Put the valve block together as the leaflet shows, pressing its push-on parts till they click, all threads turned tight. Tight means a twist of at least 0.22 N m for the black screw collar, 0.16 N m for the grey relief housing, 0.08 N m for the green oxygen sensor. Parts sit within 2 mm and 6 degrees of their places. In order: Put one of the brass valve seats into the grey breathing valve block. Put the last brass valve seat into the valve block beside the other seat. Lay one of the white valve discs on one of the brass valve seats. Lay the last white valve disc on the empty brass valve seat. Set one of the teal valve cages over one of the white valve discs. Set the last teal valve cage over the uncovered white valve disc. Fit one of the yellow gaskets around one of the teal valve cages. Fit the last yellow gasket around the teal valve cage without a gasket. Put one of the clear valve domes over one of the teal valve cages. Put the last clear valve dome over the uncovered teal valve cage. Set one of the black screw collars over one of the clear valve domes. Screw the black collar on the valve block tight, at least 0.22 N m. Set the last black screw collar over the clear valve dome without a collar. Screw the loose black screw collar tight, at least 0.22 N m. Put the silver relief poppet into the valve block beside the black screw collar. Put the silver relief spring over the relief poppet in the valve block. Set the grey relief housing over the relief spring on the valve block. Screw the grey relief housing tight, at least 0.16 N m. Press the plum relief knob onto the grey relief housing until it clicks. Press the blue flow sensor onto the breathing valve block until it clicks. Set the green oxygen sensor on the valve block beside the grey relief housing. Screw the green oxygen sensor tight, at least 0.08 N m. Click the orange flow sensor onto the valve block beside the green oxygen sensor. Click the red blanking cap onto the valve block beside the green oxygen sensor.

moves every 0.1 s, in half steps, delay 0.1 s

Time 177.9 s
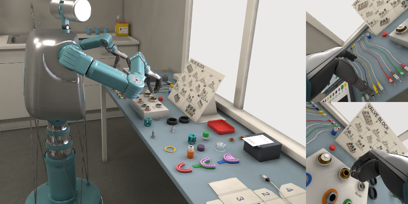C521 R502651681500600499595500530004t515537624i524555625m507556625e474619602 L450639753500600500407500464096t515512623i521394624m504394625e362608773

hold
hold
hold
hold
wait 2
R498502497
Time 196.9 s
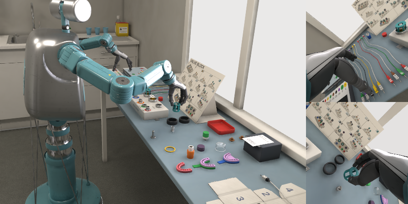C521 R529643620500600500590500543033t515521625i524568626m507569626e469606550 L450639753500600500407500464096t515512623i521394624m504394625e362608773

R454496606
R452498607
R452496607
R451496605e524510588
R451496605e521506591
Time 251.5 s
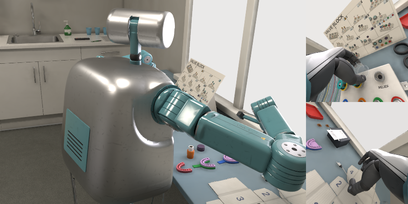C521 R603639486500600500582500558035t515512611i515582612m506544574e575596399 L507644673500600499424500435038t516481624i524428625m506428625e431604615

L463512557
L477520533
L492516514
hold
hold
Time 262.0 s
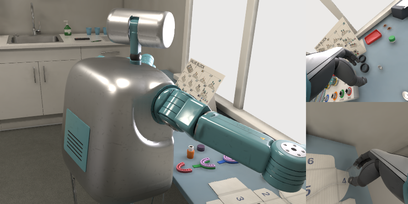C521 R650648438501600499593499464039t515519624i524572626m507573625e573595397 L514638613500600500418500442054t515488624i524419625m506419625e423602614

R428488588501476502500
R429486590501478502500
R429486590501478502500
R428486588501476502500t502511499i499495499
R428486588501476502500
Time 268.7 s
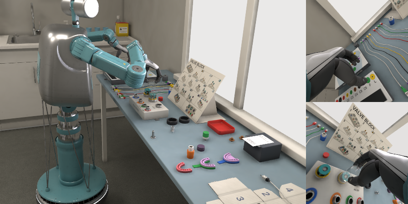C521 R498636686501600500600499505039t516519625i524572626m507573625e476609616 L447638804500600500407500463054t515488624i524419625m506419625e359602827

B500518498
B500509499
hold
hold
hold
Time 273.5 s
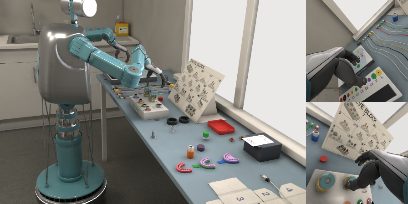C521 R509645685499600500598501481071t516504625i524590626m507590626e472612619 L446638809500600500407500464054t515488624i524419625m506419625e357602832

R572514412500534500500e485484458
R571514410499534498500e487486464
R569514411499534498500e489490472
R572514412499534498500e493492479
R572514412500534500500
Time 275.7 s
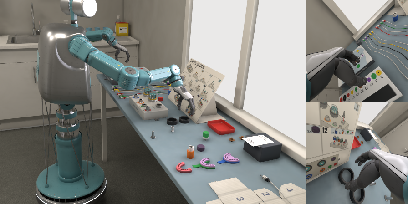C521 R546666638500600500565500424072t515503625i524590626m507590626e469613615 L446638809500600500407500464054t515488624i524419625m506419625e357602832

R500544500
R500538500
R500528500
R498522501
R500512500
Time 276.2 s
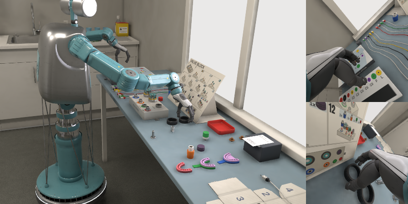C521 R546675638500600500565500424072t515503625i524590626m507590626e469616617 L446638809500600500407500464054t515488624i524419625m506419625e357602832

hold
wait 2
Rt500503500i500496500m500495500
hold
Rt500503500i500495500m500495500
Rt500503500i500495500m500495500
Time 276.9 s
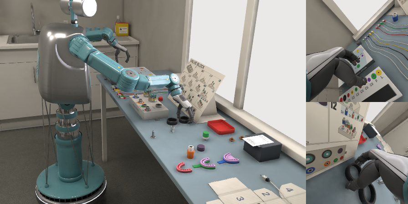C521 R546675638500600500565500424066t515505625i524587625m507586626e469616617 L446638809500600500407500464054t515488624i524419625m506419625e357602832

Rt500503500i500495500m500495500
Rt500503500i500495500m500495500
Rt500503500i500495500m500495500
Rt500504500i500495500m500495500
Rt500499500i500495500m500499500
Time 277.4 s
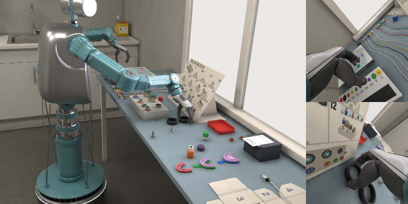C521 R546675638500600500565500424056t515508625i524579626m507579626e469616617 L446638809500600500407500464054t515488624i524419625m506419625e357602832

Ri500499500m500499500
Rt500507500i499497500m500496499
Rt501517499i499495499m500492498
Rt501522497i499491498m499490497
Rt501520498
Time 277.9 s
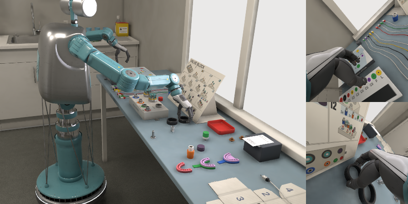C521 R546675638500600500565500424053t515510625i524577625m507578625e469616617 L446638809500600500407500464054t515488624i524419625m506419625e357602832

Rt501521497i499489498m500488497
hold
hold
R500488500i499490499
R500472500
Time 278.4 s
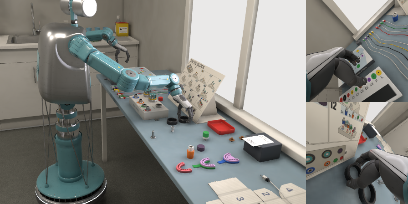C521 R546675638500600500565500424052t515510624i524576625m507577625e469616617 L446638809500600500407500464054t515488624i524419625m506419625e357602832

R500452500
R497440504
R486426517501492502500
R475418533500482500500
R456430552500474500500e497476474
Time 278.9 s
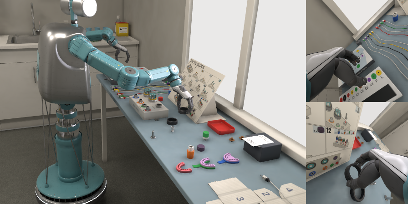C521 R543658642501600500569500428052t515510624i524576625m507577625e469611612 L446638809500600500407500464054t515488624i524419625m506419625e357602832

R441450570500470500500e496484481
R433468581501468502500e498496492
R432478587501468502500e502502503
R432482587499468503500
R432482587501468502500
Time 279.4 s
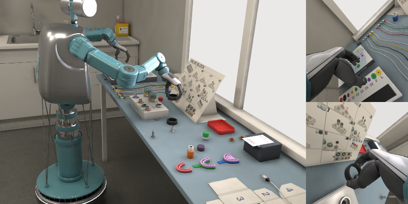C521 R527649662501600500586499450052t515510624i524576625m507577625e469609611 L446638809500600500407500464054t515488624i524419625m506419625e357602832

R431482585501468502500
R431482585501468502500
R432480587500468500500
R433480586500468500500e517504543
R432482584501468502500e517502548
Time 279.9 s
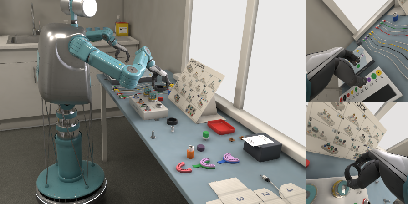C521 R509644684501600500597499477052t515510624i524576625m507577625e472611619 L446638809500600500407500464054t515488624i524419625m506419625e357602832

R432484584501468502500e518502552
R437496576500470500500e518494549
R448508566500474500500e515492542
R468524541501480502500e503502521
R486532517501480502500e493508492
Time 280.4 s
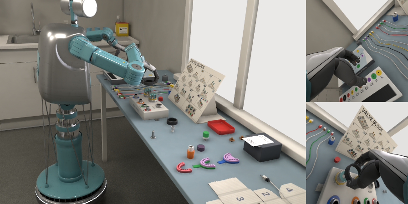C521 R494644702500600500600500501052t515510624i524576625m507577625e476611630 L446638809500600500407500464054t515488624i524419625m506419625e357602832

R498524501501452502500e488496450
R499510498500418500500e479488422
R499502498500398500500
R500498500500394500500
R502498499501394502500
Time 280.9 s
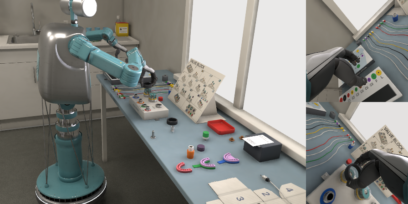C521 R494648702500600499576501565052t515510624i524576625m507577625e471608614 L446638809500600500407500464054t515488624i524419625m506419625e357602832

R503498498503396501500
R503496498503398501500
R502498499503398501500
R503498501503398501500
R503498501502396499500
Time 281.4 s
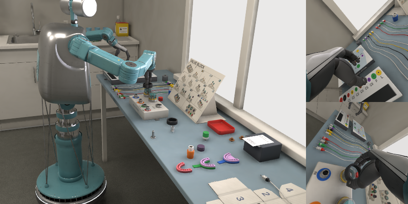C521 R494648702499600499495501600052t515510624i524576625m507577625e472604613 L446638809500600500407500464054t515488624i524419625m506419625e357602832

R501498502502394499500
R499498503500394500500
R498500501500394500500
R498500501500394500500e528480594
R500502500499394498500
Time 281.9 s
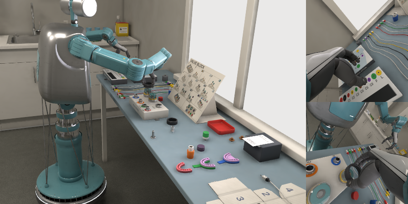C521 R494647702499600500416499554052t515510624i524576625m507577625e479604634 L446638809500600500407500464054t515488624i524419625m506419625e357602832

R500500500499394498500e514472595
R498500501499394498500e510456588
R500500500499396498500e508436580
R502500499499396498500e502428572
R502498499499400498500e498430561
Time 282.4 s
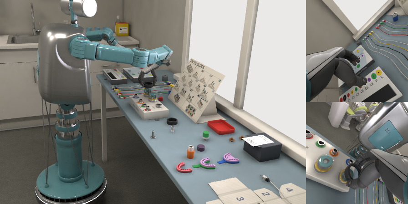C521 R494647703500600500407500464052t515510624i524576625m507577625e482591656 L446638809500600500407500464054t515488624i524419625m506419625e357602832

R500498500500432500500e496452539
hold
R502502499500496500500
hold
hold
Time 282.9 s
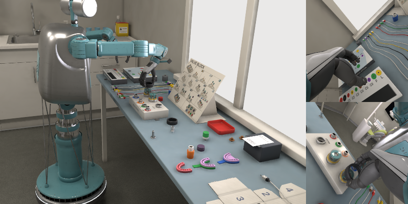C521 R494647702500600500422500438052t515510624i524576625m507577625e481585661 L446638809500600500407500464054t515488624i524419625m506419625e357602832

hold
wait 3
R496502497
R494506497
R496508497
R499512498
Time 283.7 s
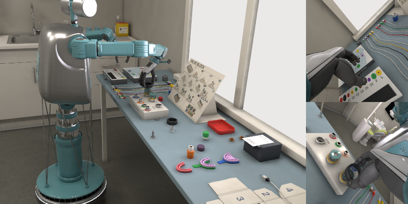C521 R493648702500600500421500438052t515510624i524576625m507577625e481586660 L446638809500600500407500464054t515488624i524419625m506419625e357602832

R500516500
R500520500
R500522500
R500524500
R500524500t500521497m499489498
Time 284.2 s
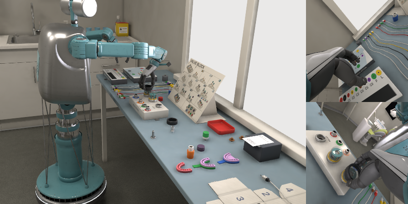C521 R493653702500600500422499438052t515510624i524576625m507577625e481589661 L446638809500600500407500464054t515488624i524419625m506419625e357602832

R500522500502500499500
R500522500
R500522500
R500518500
R500512500
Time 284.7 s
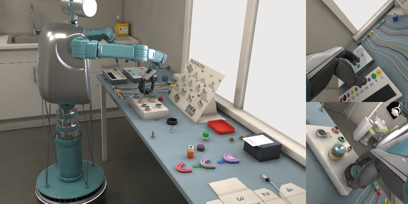C521 R493659702500600500422500438052t514510624i524577625m506577626e481592661 L446638809500600500407500464054t515488624i524419625m506419625e357602832

hold
hold
R499502503500542500500e502500487
R497502504499584498500
R499502503500606500500
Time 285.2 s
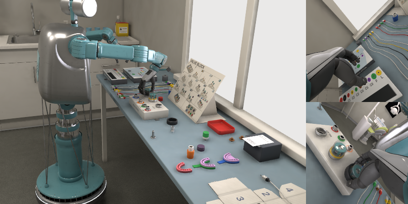C521 R493660702500600500411500454052t515510624i524577625m506577626e481592658 L446638809500600500407500464054t515488624i524419625m506419625e357602832

R499502503502608499500e508506420
R499502503502608499500
R501502502500608500500
R502502503500606500500e491494402
R502502503500606500500
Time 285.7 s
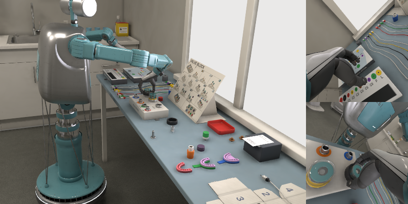C521 R493660703500600499411500546052t514510624i524576625m506577626e481593635 L446638809500600500407500464054t515488624i524419625m506419625e357602832

R503502501502608499500
R503502501502606499500e479474418
R503500501500592500500
R504502500500578500500e491452471
R503502498499570498500
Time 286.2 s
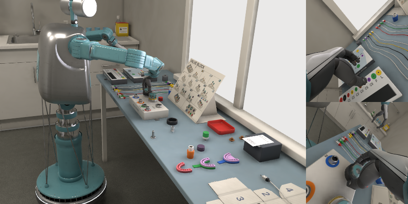C521 R494660703500600500480500598052t514510624i524576625m506577626e477586618 L446638809500600500407500464054t515488624i524419625m506419625e357602832

R502502499499562498500
R502502499500556500500e500460504
R501502497499554503500
R501502497499556503500
R501502497498566501500t503521498
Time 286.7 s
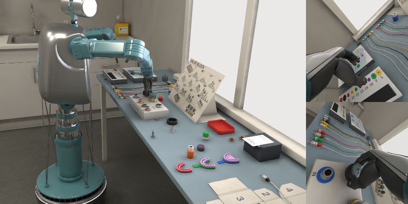C521 R494660703499600500533500594052t514510624i524576625m506577626e476579616 L446639809500600500407500464054t515488624i524419625m506419625e357602832

R501502497497580499500
R503502496497594499500e510538522
R503502496500602500500
R501502497500606500500
R501502497498608501500e522528584
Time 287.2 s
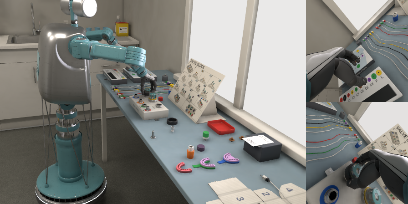C521 R494660703500600501589500545052t515510624i524577626m506577626e479589623 L446638809500600500407500464054t515488624i524419625m506419625e357602832

R500502496498610501500
R500502496498610501500e512528594
R498502497498608501500
R496502497498608501500e504506589
R496502497498584501500e503482571
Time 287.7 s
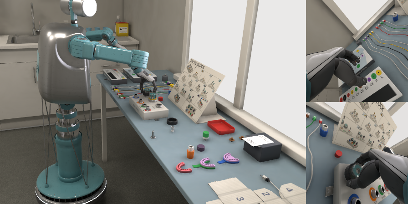C521 R495660702500600501588500452052t515510624i524577626m506577626e482595646 L446638809500600500407500464054t515488624i524419625m506419625e357602832

R497500499498544501500
hold
hold
hold
R498502501500496500500t500516499i499492499m500492498
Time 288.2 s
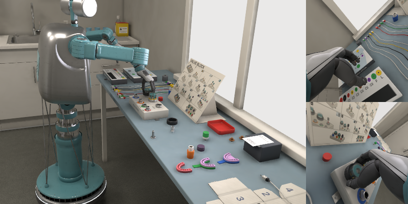C521 R495660702500600500570500429052t516510624i524577626m506577626e482593651 L446638809500600500407500464054t515488624i524419625m506419625e357602832

R498502501501492502500t500505500i500497500m500497500
R498500501501492502500t500499500i500501500m500501500
R498502501501490502500t500499500i500501500m500501500
R498502501500486500500t499498500i500502500m500502500
R500500500500476500500t499498500i500502500m500502500
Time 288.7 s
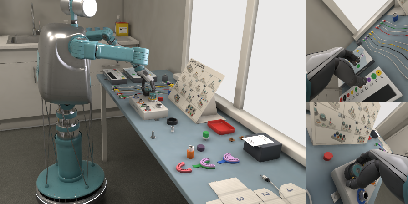C521 R494660702500600500574500433056t516508625i524579626m506579626e482593650 L446638809500600500407500464054t515488624i524419625m506419625e357602832

R501500502500444500500t499495500i500507500m500507500e503478464
R503500501500410500500t500497500i500508500m500508500
R501500502500390500500t499500500i500505500m500505500e497466417
R498500501500386500500t500502500
R499498503500388500500e484470406
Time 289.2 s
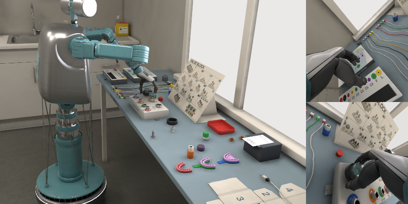C521 R495660703500600500600500495067t515505625i524587626m506587626e481586634 L446638809500600500407500464054t515488624i524419625m506419625e357602832

R499500503501388502500
R498500501501386502500t500501500e477468426
R500500500501392502500
R503498501503420501500
R503498501503450501500
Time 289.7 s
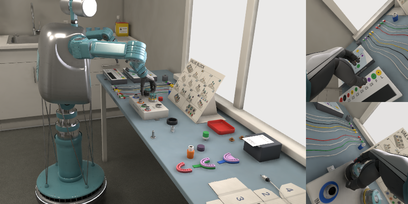C521 R494660703500600499560501580065t515507625i524587626m506587626e477578618 L446638809500600500407500464054t515488624i524419625m506419625e357602832

R500500500500466500500e500470509
R500500500500470500500
R498500501500470500500
R498500501501470502500
R498500501501470502500e501446547 Le502500499
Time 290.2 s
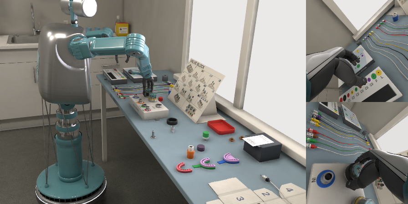C521 R493660703500600500532500595065t515507625i524587626m506587626e477569623 L446638809500600500407500464054t515488624i524419625m506419625e357602832

R504498500499472498500
R504498500499472498500e502510495
R500500500500472500500
R497502499501470502500
R498500501500470500500
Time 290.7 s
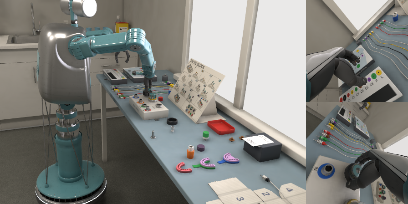C521 R494660703500600500507500600065t515507625i524587626m506587626e478572622 L446638809500600500407500464054t515488624i524419625m506419625e357602832

R498500501500472500500
R499500498500472500500
R499500498500472500500
R500500500500452500500
R500500500500422500500
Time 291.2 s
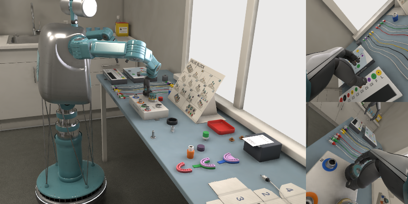C521 R494660703500600499480501598065t515507625i524587626m506587626e478582621 L446638809500600500407500464054t515488624i524419625m506419625e357602832

R499502498500398500500e517540564
R497500499502390499500
R497500499502386499500
R499502498499386498500e511512606
R501500497497386499500
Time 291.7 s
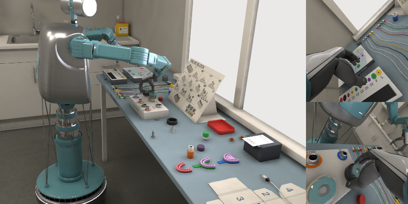C521 R493660703500600501410499544065t515507625i524587626m506587626e482590642 L446638809500600500407500464054t515488624i524419625m506419625e357602832

R501498497497386499500e499492604
R501500497499386498500
R503500496498386497500e490484577
R503500496498410497500
R502498499499454498500
